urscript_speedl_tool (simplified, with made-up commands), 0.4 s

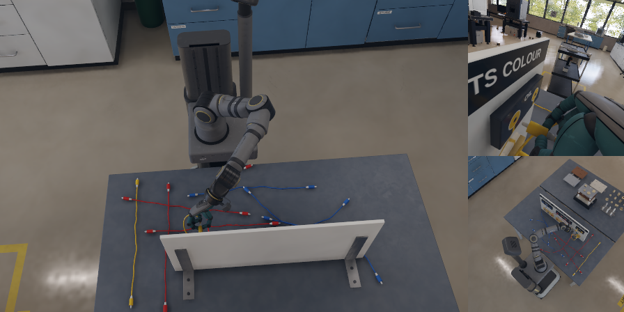R -161 1348 576, 2 86 -50, -100 0 -5, 2, tips 15 28 90, 16 48 92, 5 38 52. Base. Camera 1574, -3 84 54, 100 3 0

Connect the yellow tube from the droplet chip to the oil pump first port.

speedl(in_tool([0.008, 0.001, 0.005, 0.00, 0.00, 0.00]), a=5)
rq_move(255)
set_thumb([0.000, 0.000, 0.000])
set_index([0.000, 0.000, 0.000])
set_middle([0.000, 0.000, 0.000])
set_base([0.000, 0.000, 0.000])
